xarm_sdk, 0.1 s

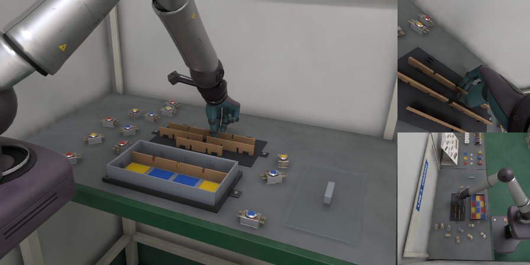R 611 -195 29, 0 0 -100, 100 -6 0, 12, tips 15 33 124, 23 61 125, 7 61 126, -10 40 66, -21 39 59. Camera -325 -510 501, 84 33 -43, 37 -93 0
arm.set_servo_cartesian([610.7, -195.0, 29.3, -179.9, -0.2, 86.8])
arm.set_gripper_position(110)
arm.move_thumb(15.1, 33.2, 124.4)
arm.move_index(23.5, 60.6, 125.3)
arm.move_middle(6.7, 60.6, 125.6)
arm.move_ring(-9.8, 40.4, 65.5)
arm.move_little(-21.1, 39.2, 59.5)

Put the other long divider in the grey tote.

arm.set_servo_cartesian([610.8, -195.0, 29.4, -179.9, -0.2, 86.8])
arm.set_gripper_position(27)
arm.move_thumb(15.1, 38.2, 124.4)
arm.move_index(23.5, 55.6, 125.3)
arm.move_middle(6.7, 54.6, 125.6)
arm.move_ring(-9.9, 40.3, 65.3)
arm.move_little(-21.6, 39.2, 58.9)
